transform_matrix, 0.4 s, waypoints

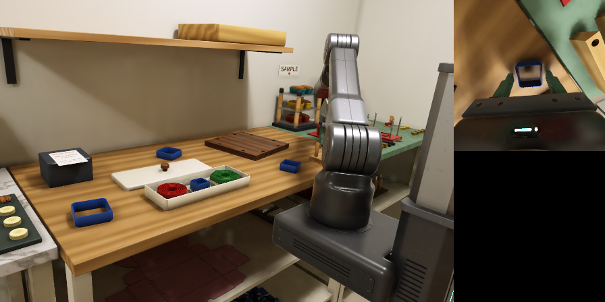R 447 -576 888, 0 0 -100, -60 -80 0, 68. Base. Camera -310 741 1270, 70 -65 -30, -66 -75 6
matrix: 0.803 -0.596 -0.004 0.447 -0.596 -0.803 0.003 -0.576 -0.005 -0.001 -1.000 0.888; gripper: 0.068
base: 0.000 0.000 0.000

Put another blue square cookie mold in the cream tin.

matrix: 0.804 -0.595 -0.001 0.447 -0.595 -0.804 0.000 -0.575 -0.001 0.000 -1.000 0.889; gripper: 0.050
